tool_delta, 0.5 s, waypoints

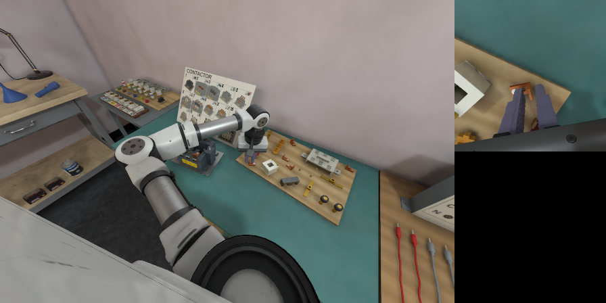R 98 510 425, 0 100 0, -100 0 3, 16. Base. Head 20 47. Camera 551, 0 73 68, 100 0 0

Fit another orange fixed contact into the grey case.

R500500506 B500500500
